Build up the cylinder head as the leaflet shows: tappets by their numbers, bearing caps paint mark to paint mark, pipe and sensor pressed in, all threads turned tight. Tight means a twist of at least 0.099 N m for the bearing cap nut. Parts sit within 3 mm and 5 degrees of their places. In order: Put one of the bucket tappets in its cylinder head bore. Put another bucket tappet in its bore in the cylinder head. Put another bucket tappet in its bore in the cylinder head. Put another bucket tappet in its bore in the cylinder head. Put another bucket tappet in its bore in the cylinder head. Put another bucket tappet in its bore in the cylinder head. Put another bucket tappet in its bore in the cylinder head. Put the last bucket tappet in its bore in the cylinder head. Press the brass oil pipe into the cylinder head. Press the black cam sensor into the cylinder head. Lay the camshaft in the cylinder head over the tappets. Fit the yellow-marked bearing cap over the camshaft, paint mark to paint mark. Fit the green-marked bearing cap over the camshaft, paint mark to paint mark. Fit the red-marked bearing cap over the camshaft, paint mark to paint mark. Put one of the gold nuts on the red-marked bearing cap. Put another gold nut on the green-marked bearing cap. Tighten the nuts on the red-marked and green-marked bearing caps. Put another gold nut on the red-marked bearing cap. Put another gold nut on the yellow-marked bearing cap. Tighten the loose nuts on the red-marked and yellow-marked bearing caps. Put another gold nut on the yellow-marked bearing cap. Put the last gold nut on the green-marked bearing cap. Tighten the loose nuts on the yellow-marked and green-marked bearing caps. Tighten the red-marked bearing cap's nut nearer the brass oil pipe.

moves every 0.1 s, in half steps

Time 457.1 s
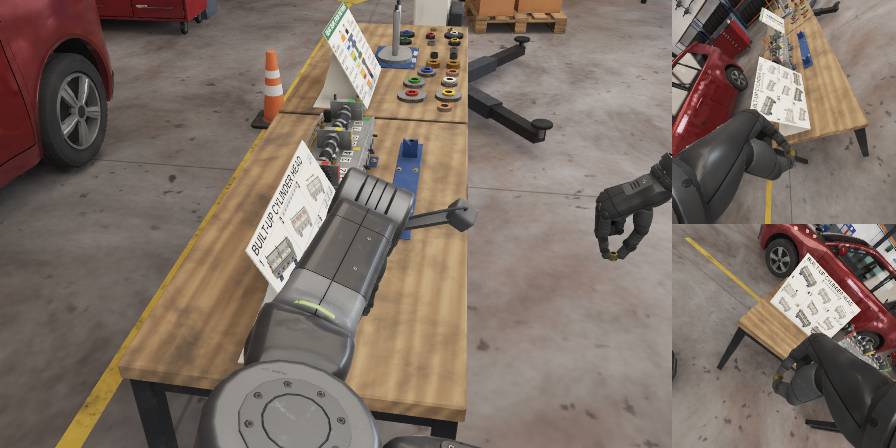C533 R614657466500600500401500510002t516533624i517555626m506545563r490543556l478542551e705594427 L508631405500600500516500401002t515466624i516444625m507455563r490457556l478458551e493577303

B528459518
B529456519
B530454521
B532452522
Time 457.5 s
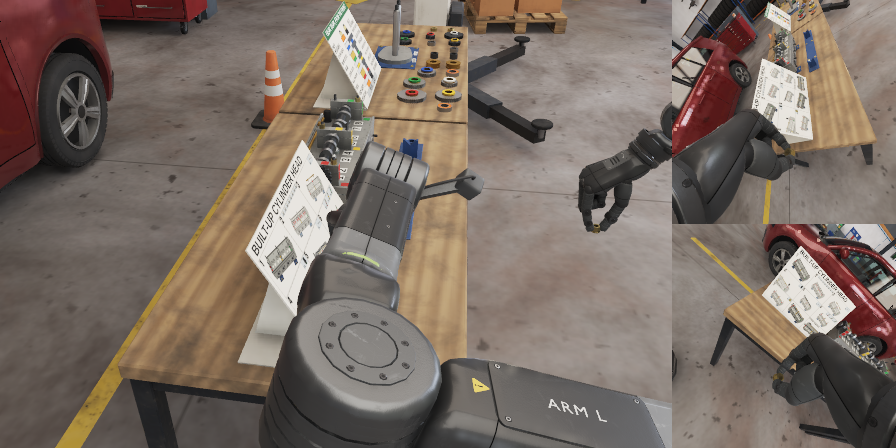C533 R614657487500600500400500504002t516533624i517555626m506545563r490543556l478542551e707594453 L512631420500600500522500403002t515466624i516444625m507455563r490457556l478458551e502577316

B533451522
B535449523
B536448524
B537446524
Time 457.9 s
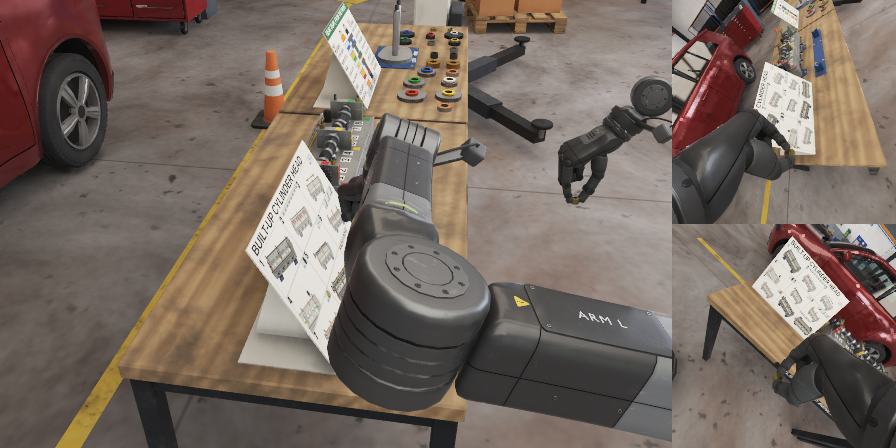C533 R613657509500600500400500498002t516533624i517555626m506545563r490543556l478542551e708594484 L515631435500600500528500404002t515466624i516444625m507455563r490457556l478458551e513577333

B538444525
B539443526
B540442526
B541441527
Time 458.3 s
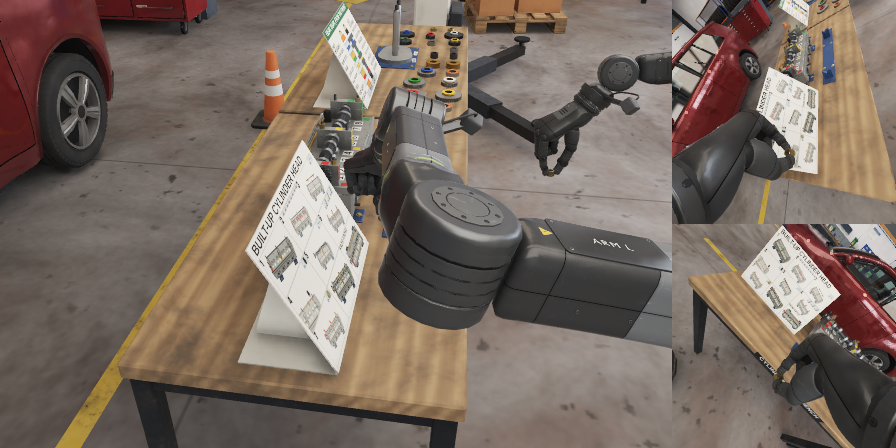C533 R608657540500600500401500489002t516533624i517555626m506545563r490543556l478542551e705594519 L517631458500600500537500407002t515466624i516444625m507455563r490457556l478458551e523577354

B541440527
B542439527
B542439528
B542438528
